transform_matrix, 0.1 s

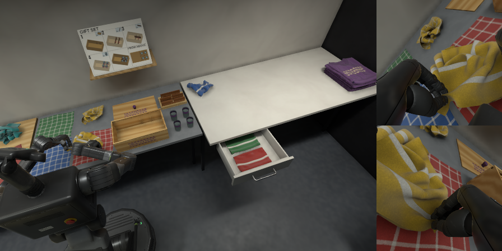R 472 -65 829, 2 -1 -100, 93 -36 2, 0, tips 14 40 126, 22 54 127, 4 52 126, -13 47 122, -27 49 109. L 520 82 899, 2 -1 -100, -95 31 -2, 0, tips 16 -38 124, 22 -52 126, 6 -51 125, -12 -47 122, -28 -48 110. Base. Camera -501 -520 2004, 63 -16 -76, -31 -95 -6
right matrix: 0.363 0.931 0.021 0.472 0.932 -0.363 -0.012 -0.065 -0.003 0.024 -1.000 0.829; gripper: 0.000; thumb: 0.014 0.040 0.126; index: 0.022 0.054 0.127; middle: 0.004 0.052 0.126; ring: -0.013 0.047 0.122; little: -0.027 0.049 0.109
left matrix: -0.312 -0.950 0.018 0.520 -0.950 0.312 -0.011 0.082 0.004 -0.021 -1.000 0.899; gripper: 0.000; thumb: 0.016 -0.038 0.124; index: 0.022 -0.052 0.126; middle: 0.006 -0.051 0.125; ring: -0.012 -0.047 0.122; little: -0.028 -0.048 0.110
base: 0.000 0.000 0.000

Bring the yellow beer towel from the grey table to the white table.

right matrix: 0.350 0.936 0.020 0.474 0.937 -0.350 -0.012 -0.066 -0.004 0.023 -1.000 0.836; thumb: 0.020 0.080 0.105; index: 0.019 0.030 0.115; middle: 0.005 0.042 0.120; ring: -0.013 0.048 0.122; little: -0.027 0.050 0.109
left matrix: -0.312 -0.950 0.018 0.520 -0.950 0.312 -0.010 0.082 0.004 -0.020 -1.000 0.898; thumb: 0.020 -0.073 0.106; index: 0.018 -0.029 0.115; middle: 0.005 -0.041 0.120
